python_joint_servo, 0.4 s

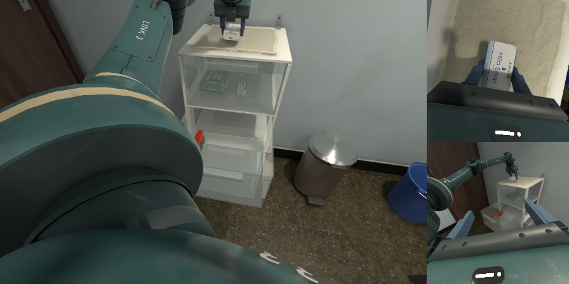R joints 47 32 -19 113 -66 67 -39, 412 -48 559, -2 100 -7, 99 3 13, 110. L joints -58 129 46 33 -75 68 20, 570 675 479, 36 35 -86, 68 -73 -1, 56. Torso joints 196. Camera 75 68 679, 40 59 -70, 83 -56 0
right.servo_j([0.820, 0.553, -0.337, 1.967, -1.153, 1.162, -0.680])
right.gripper.move(0.110)
left.servo_j([-1.021, 2.243, 0.799, 0.576, -1.305, 1.184, 0.348])
left.gripper.move(0.056)
torso.move(0.196)

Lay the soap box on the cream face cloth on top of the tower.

left.servo_j([-1.027, 2.210, 0.777, 0.643, -1.316, 1.138, 0.393])
left.gripper.move(0.054)
